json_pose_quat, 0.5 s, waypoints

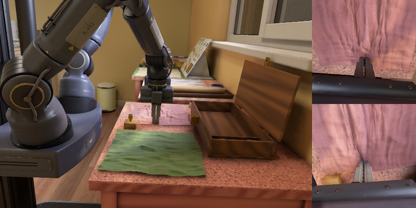R 380 30 13, 0 0 -100, 100 -1 0, 2. L 382 244 13, 0 0 -100, -100 0 0, 2. Base. Camera 374 -779 314, 1 96 -28, 100 1 4
{"right": {"position": [0.380, 0.030, 0.013], "rotation": [0.001, 0.710, 0.705, 0.000], "gripper": 0.002}, "left": {"position": [0.382, 0.244, 0.013], "rotation": [0.001, 0.705, -0.709, -0.002], "gripper": 0.002}, "base": [0.000, 0.000, 0.000]}

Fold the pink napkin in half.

{"right": {"position": [0.363, 0.030, 0.065]}, "left": {"position": [0.365, 0.244, 0.066], "rotation": [0.000, 0.705, -0.709, -0.002], "gripper": 0.005}}
